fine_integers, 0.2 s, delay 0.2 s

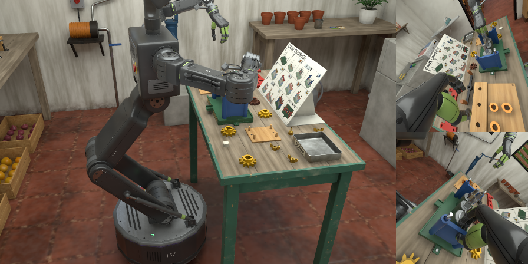R 364 -120 938, -2 2 -100, 11 99 2, 8, tips 14 35 124, 23 57 125, 5 58 125, -11 43 56, -22 42 50. L 438 339 1060, -1 0 -100, -47 88 0, 45, tips 15 -17 124, 24 -77 125, 6 -77 125, -10 -40 66, -21 -39 60. Base. Camera -232 -1501 1615, 25 83 -50, 96 -29 0
36443,-11967,93821,-1787,-31142,-298,785,1420,3461,12440,2312,5742,12538,537,5750,12519,-1055,4319,5577,-2231,4172,5046,43829,33890,105999,7545,-30379,-13,4484,1512,-1709,12426,2355,-7691,12519,608,-7695,12509,-1017,-4047,6605,-2138,-3906,5962,0,0,0

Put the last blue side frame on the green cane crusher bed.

36322,-12001,93697,-1787,-31049,-294,2102,1502,2847,12436,2330,6493,12544,583,6571,12518,-1055,4169,5927,-2134,3972,5548,43849,33884,105983,7574,-30355,-28,4531,1524,-1758,12418,2354,-7704,12520,606,-7725,12514,-975,-4047,6604,-2065,-3859,5974,-3,-12,-4
